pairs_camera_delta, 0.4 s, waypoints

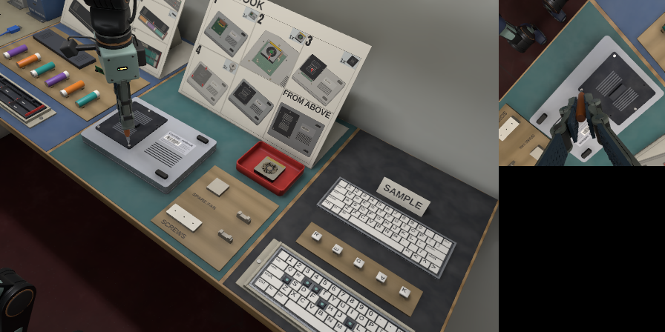R -261 -103 923, -9 69 72, -40 -68 61, 11. Base. Camera 739, 9 -68 -73

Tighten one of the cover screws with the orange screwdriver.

position x=+0 y=+5 z=+1 rotation rx=-5.2 ry=+37.7 rz=+39.8 grip=-5 | base forward=+0 left=+0 turn_left=+0.0
